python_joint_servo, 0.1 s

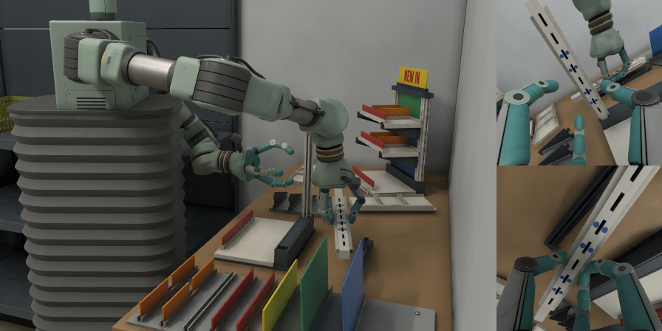R joints 84 38 -104 81 -116 73 31, 598 -245 843, 16 8 -98, -98 13 -15, 23, tips 0 -29 147, 6 14 140, -6 13 140. L joints 33 16 -82 111 109 71 -29, 487 -94 922, 90 -45 1, -45 -90 -1, 72, tips 0 44 146, 38 -22 146, -39 -22 146. Torso joints 379. Base. Camera 394 -1348 1260, 0 97 -25, 100 0 0
right.servo_j([1.466, 0.672, -1.807, 1.410, -2.029, 1.281, 0.549])
right.gripper.move(0.023)
right.move_thumb(0.000, -0.029, 0.147)
right.move_index(0.006, 0.014, 0.140)
right.move_middle(-0.006, 0.013, 0.140)
left.servo_j([0.576, 0.281, -1.436, 1.945, 1.904, 1.244, -0.513])
left.gripper.move(0.072)
left.move_thumb(0.000, 0.044, 0.146)
left.move_index(0.038, -0.022, 0.146)
left.move_middle(-0.039, -0.022, 0.146)
torso.move(0.379)
base.move(0.000, 0.000, 0.000)

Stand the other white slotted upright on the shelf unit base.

right.servo_j([1.435, 0.793, -1.752, 1.496, -2.046, 1.109, 0.459])
right.gripper.move(0.008)
right.move_thumb(0.000, -0.002, 0.135)
right.move_index(-0.002, -0.001, 0.133)
right.move_middle(0.002, -0.001, 0.133)
left.move_middle(-0.038, -0.022, 0.146)
